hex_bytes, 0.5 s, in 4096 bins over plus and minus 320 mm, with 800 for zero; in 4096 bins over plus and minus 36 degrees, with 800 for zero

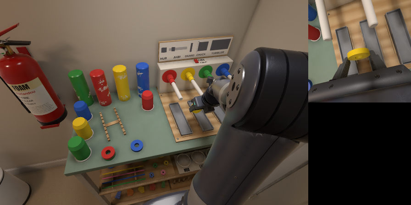R 208 516 492, -10 89 45, 98 0 22, 57. Base. Head -12 44. Camera 637, 0 69 72, 100 0 0

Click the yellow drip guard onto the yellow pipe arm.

89E91B7FA7E5AD3812932800800800800800
